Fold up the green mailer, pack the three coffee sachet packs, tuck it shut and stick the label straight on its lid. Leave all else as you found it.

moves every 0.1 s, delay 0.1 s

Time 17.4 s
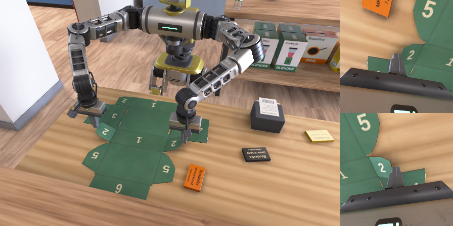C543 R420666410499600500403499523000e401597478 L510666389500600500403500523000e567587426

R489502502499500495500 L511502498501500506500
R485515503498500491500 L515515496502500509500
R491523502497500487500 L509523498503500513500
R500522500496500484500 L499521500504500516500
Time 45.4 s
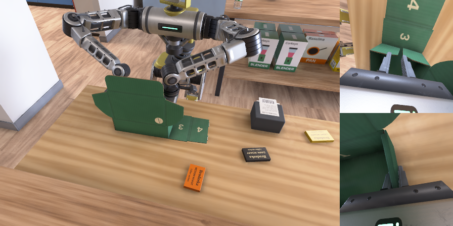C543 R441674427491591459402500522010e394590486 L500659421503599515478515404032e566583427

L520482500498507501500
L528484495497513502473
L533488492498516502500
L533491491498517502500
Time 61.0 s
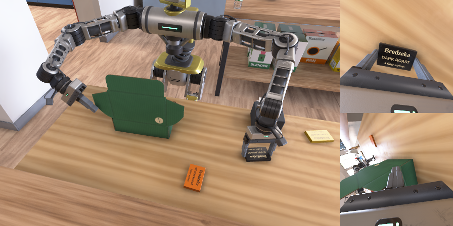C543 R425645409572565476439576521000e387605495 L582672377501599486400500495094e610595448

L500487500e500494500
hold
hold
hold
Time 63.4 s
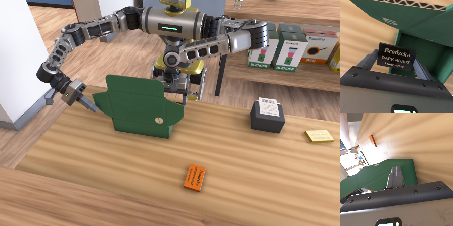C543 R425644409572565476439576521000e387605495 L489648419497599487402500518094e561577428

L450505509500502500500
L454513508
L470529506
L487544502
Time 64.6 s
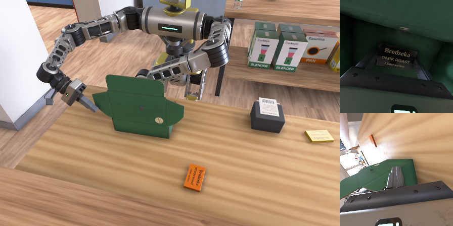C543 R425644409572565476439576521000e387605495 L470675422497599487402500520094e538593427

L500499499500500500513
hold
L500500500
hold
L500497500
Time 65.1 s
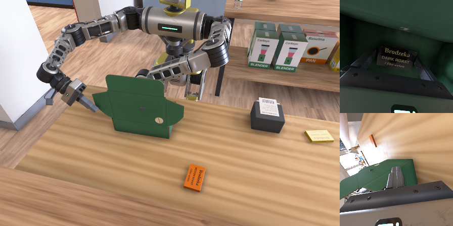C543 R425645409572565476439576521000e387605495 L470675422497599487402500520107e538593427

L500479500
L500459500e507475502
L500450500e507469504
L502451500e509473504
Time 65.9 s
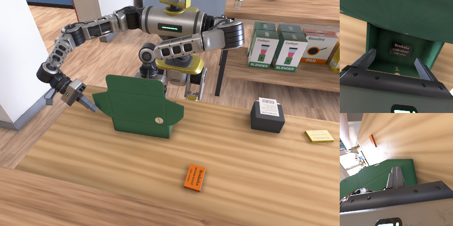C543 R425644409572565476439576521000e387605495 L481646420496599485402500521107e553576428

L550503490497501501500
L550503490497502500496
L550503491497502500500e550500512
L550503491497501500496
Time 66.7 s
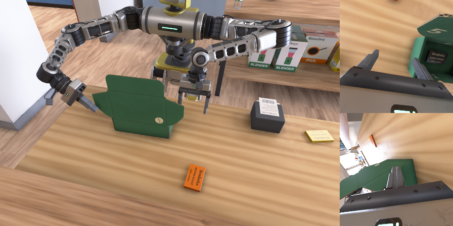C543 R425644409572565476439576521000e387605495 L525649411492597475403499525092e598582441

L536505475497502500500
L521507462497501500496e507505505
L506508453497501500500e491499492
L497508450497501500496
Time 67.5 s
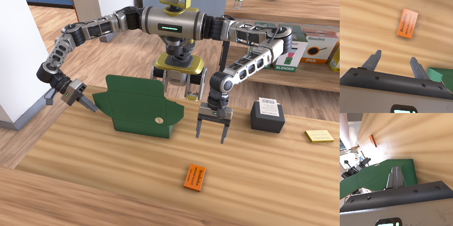C543 R425644409572565476439576521000e387605495 L532656371489594467405500530080e593587436

L478515455496501501500e462508479
L473517460496502501497
L474515467497502501500
L479513475497501501500
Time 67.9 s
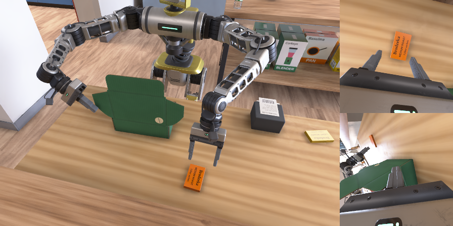C543 R425645409572565476439576521000e387605495 L523663356487592463405500533077e577592428

L487508485
L493504493
hold
hold
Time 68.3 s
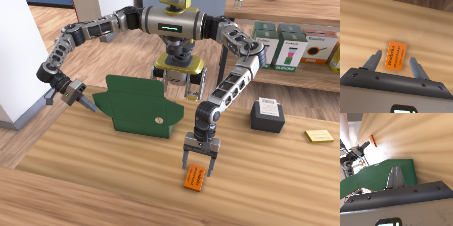C543 R425644409572565476439576521000e387605495 L519665352487591462406500533077e571595426

L499500500
L499500500
L499503500
L499516500
L500528500500501500493
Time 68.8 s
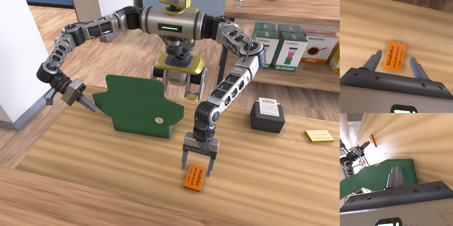C543 R425644409572565476439576521000e387605495 L519668352487591462406500533077e571597426

L500526500
L500515500
L500506500
hold
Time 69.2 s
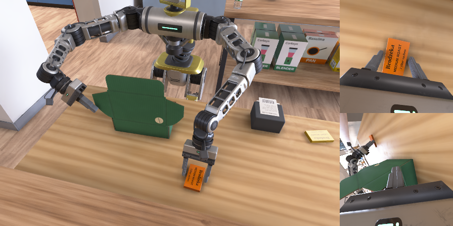C543 R425644409572565476439576521000e387605495 L519675352486591462406500534070e569601426

hold
L500500500500500500485
hold
L500497500
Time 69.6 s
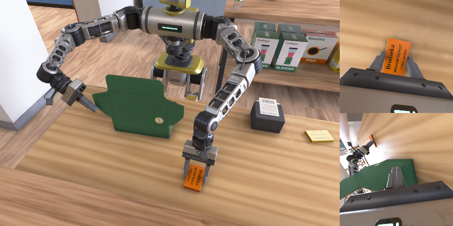C543 R425644409572565476439576521000e387605495 L519675352486591462406500534057e569601426

L500485500
L500474500
L500480500
L500493500
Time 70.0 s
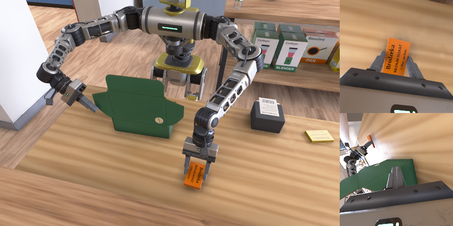C543 R425644409572565476439576521000e387605495 L519668352486591462406500534057e571597426

L500500500
hold
L502498503
L512490515500499500500
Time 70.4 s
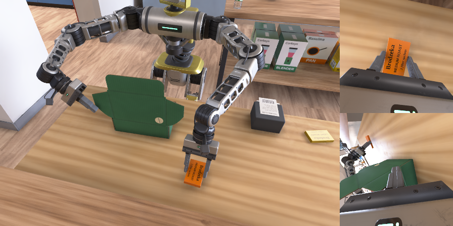C543 R425644409572565476439576521000e387605495 L519668352486591462406500534057e572597426

L522480528
L526475536500499500500
L525477540500498500500e543482522
L520481544e538485523
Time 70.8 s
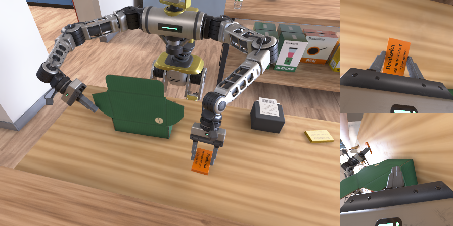C543 R425644409572565476439576521000e387605495 L528659365487591461405500532057e589589433

L514486548501498500500e534490523
L510490550e530495522
L508491551501498500500e526498521
L507492552
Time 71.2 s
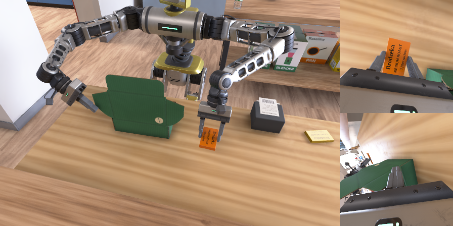C543 R425644409572565476439576521000e387605495 L534653388488591461404500529057e603586443

L504493551500499500500
L492493546500498500500
L477494539
L462497527501498499500e469483476
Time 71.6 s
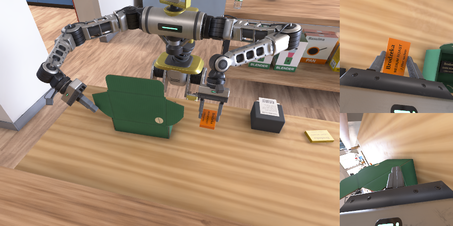C543 R425644409572565476439576521000e387605495 L533650407488591460404499527057e606586446

L453498515e453481468
L449498510501499500500e448483470
L448499509501499500500
L449499509500498500500
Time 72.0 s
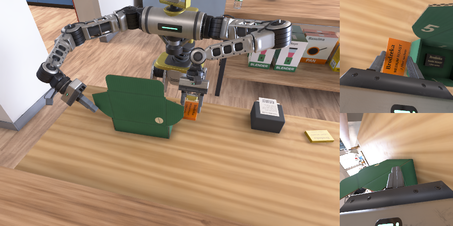C543 R425645409572565476439576521000e387605495 L512649414490591461403500525057e584578433

L449498509
L449498509500499501500
L449499509500499501500
L449500509500498500500
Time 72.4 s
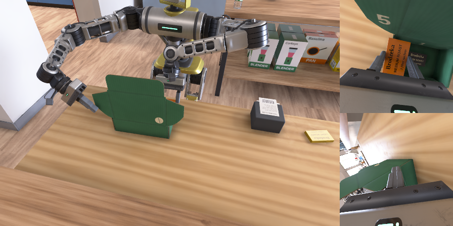C543 R425644409572565476439576521000e387605495 L490648418491591461402500522057e560577428

L451504509e448503500
L463520507e458510501
L477536504500499501500
L489541501
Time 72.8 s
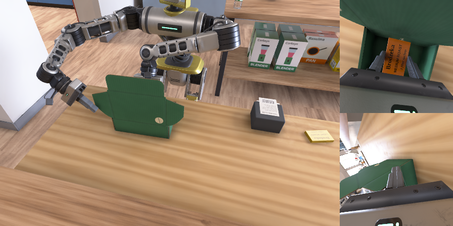C543 R425645409572565476439576521000e387605495 L471654421492592461402500520057e541582428

L497538500
L501530500499501500500
L501520500
L500510500
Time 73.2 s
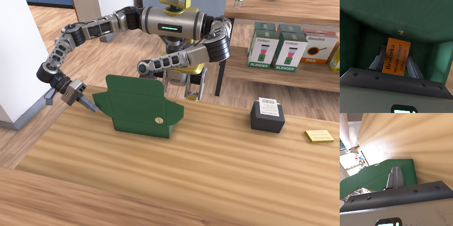C543 R425644409572565476439576521000e387605495 L470669422492591460402500520057e538590427

hold
hold
hold
L500499500500500500513
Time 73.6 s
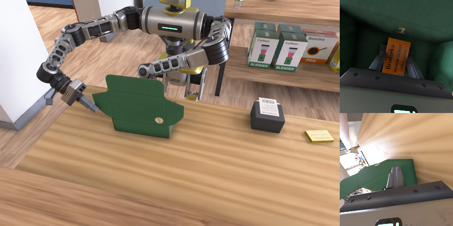C543 R425644409572565476439576521000e387605495 L470671422492591460402500520057e537590427

hold
L500500500
hold
L500489500
L500468500
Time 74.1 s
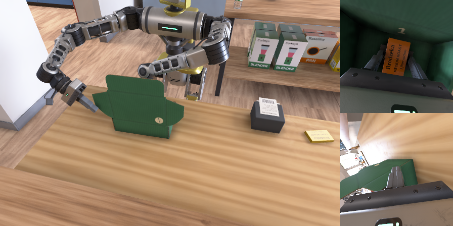C543 R425645409572565476439576521000e387605495 L470670422492591460402500520070e538589427

L502453500
L504450499
L515459498501498500500
L533475495501495501500
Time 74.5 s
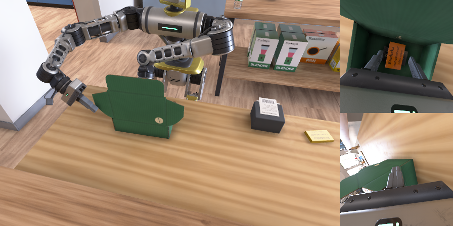C543 R425644409572565476439576521000e387605495 L471651421492591460402500520070e545578428

L546490493501491501500
L551498492502487501500e543494502
L552501493502486501500
L552502493502486502500
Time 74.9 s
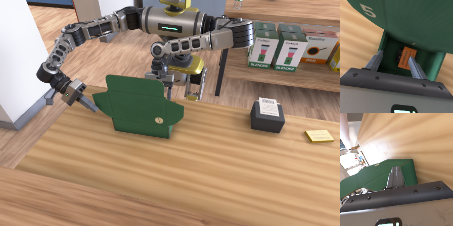C543 R425644409572565476439576521000e387605495 L491646418496592461400498504070e564575429

L552502492502485501500
L552502492502485501500
L552502493502485501503
L552502493502486501500
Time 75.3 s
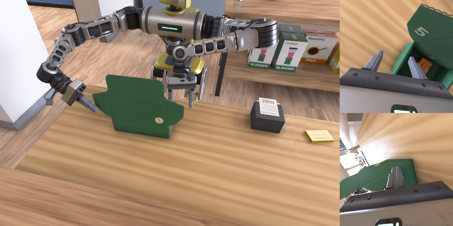C543 R425645409572565476439576521000e387605495 L517647414502593464402495479073e586579434

L552502493502486501500e544508523
L552501493502485501500e542509526
L551501492502485501500e540513528
L551502492502486501500e535516529
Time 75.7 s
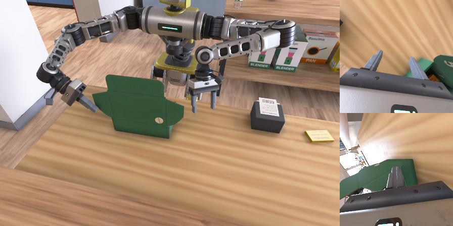C543 R425645409572565476439576521000e387605495 L540648411508595468409493458073e605584445

L552501492502486501500e533518531
L552501493502485501500e530518532
L552502493502485502500e525518532
L551502492502486501500
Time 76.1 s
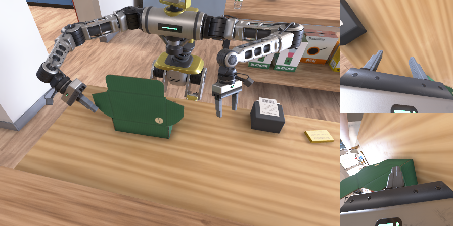C543 R425644409572565476439576521000e387605495 L560649408511596473419493441073e618592459

L551501492502486501503
L551501493502486501500
L551502493502486501500
L551502493501485501500
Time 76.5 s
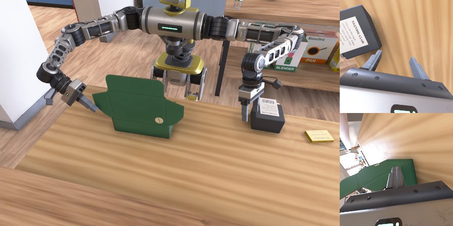C543 R425644409572565476439576521000e387605495 L586650404514597480436493424076e624599470

L551501493501485501500
L551501493502486501500
L551502492502486501500
L551502492502486501500
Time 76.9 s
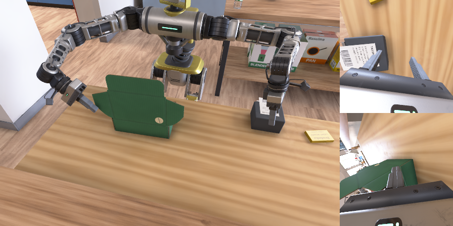C543 R425644409572565476439576521000e387605495 L605650401516598485452494412076e626602475

L551502493502486501503
L550502493501486501500
L549506495501486501500
L548513499502486501500
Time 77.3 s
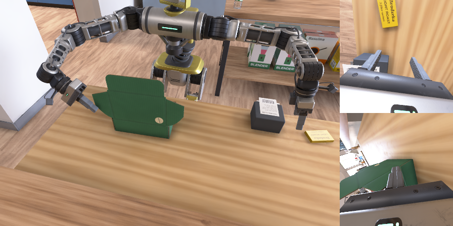C543 R425644409572565476439576521000e387605495 L631652398516598492475496403079e626601474

L546519502502486501500
L545524504502486501500
L540524505501487501500
L532520505501490501500
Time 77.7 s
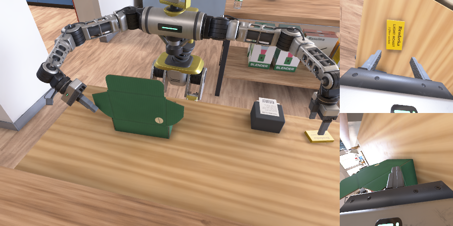C543 R425644409572565476439576521000e387605495 L648660399514599498493499400079e624600470

L522513503501493500500
L511507501500496500500
L504503500
L502501500
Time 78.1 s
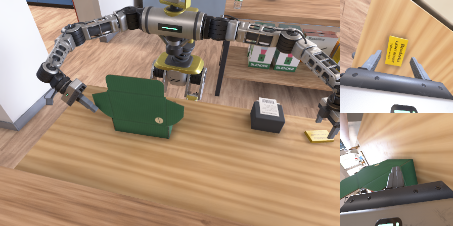C543 R425645409572565476439576521000e387605495 L656665400513599500503500400079e623599466

hold
hold
L499516500
L499530500500500500491
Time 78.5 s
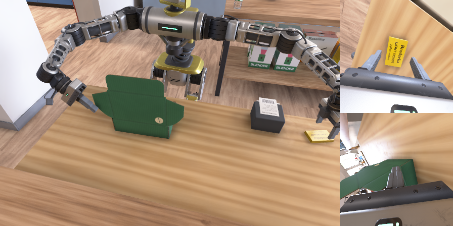C543 R425644409572565476439576521000e387605495 L656670400514599500503500400077e622600466

L500526500
L500514500
L500506500
hold
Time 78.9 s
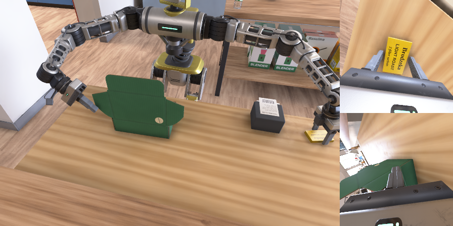C543 R425644409572565476439576521000e387605495 L656676400514599500503500400070e621601464

hold
L500499500500500500484
hold
hold
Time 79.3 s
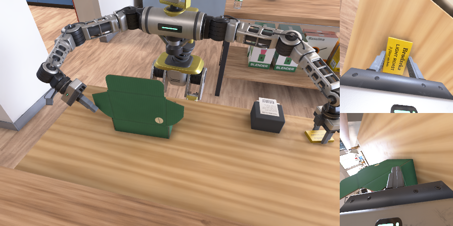C543 R425644409572565476439576521000e387605495 L656676400514599500503500400057e621601464

L500500500
L500498500
L500485500
L500474500
L500481501
